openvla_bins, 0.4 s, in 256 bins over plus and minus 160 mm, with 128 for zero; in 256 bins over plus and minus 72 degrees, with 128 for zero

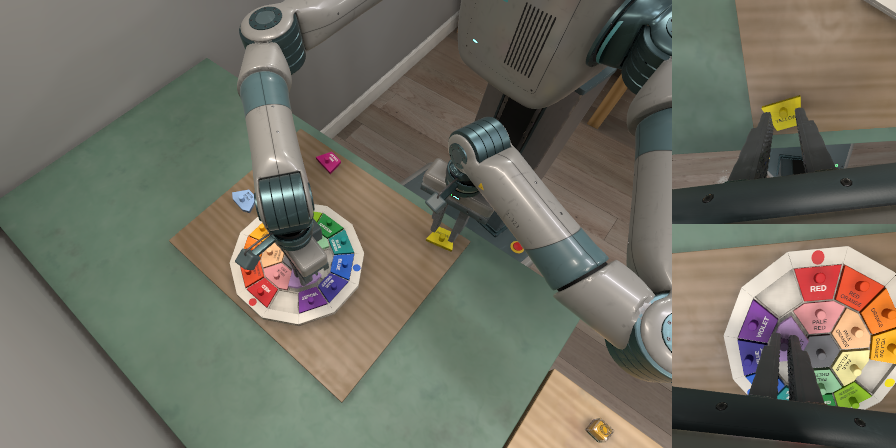R -64 98 807, 3 50 87, -58 -70 42, 10. L 221 12 850, 3 50 87, -80 -51 32, 29. Base. Camera 808, -3 -50 -87

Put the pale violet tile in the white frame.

127 133 136 128 128 129 0 128 136 140 128 128 128 58 128 128 128
